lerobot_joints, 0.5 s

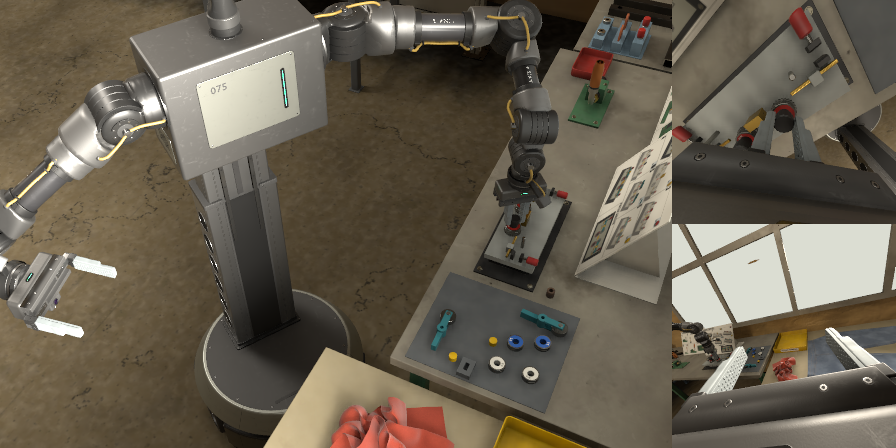R joints -8 58 48 118 -59 27 -104, 453 -440 463, 70 71 -7, 71 -70 -5, 110. L joints 86 69 -115 98 -61 -5 -80, 418 520 93, 0 0 -100, -31 -95 0, 25. Torso joints 885. Camera 1327 -417 1435, -61 30 -73, 49 87 -5
{"right_j1.pos": -8.0, "right_j2.pos": 57.6, "right_j3.pos": 48.3, "right_j4.pos": 117.6, "right_j5.pos": -58.7, "right_j6.pos": 26.8, "right_j7.pos": -104.0, "right_grip.pos": 100, "left_j1.pos": 85.9, "left_j2.pos": 68.8, "left_j3.pos": -115.3, "left_j4.pos": 97.7, "left_j5.pos": -61.4, "left_j6.pos": -5.3, "left_j7.pos": -80.1, "left_grip.pos": 23, "t1.pos": 885.3}

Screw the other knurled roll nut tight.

{"right_j1.pos": -7.5, "right_j2.pos": 58.4, "right_j3.pos": 48.4, "right_j4.pos": 117.5, "right_j5.pos": -58.6, "right_j6.pos": 26.9, "right_j7.pos": -103.0, "right_grip.pos": 100, "left_j1.pos": 93.3, "left_j2.pos": 67.7, "left_j3.pos": -124.8, "left_j4.pos": 99.0, "left_j5.pos": -58.4, "left_j6.pos": -3.6, "left_j7.pos": -142.2, "left_grip.pos": 17, "t1.pos": 878.1}
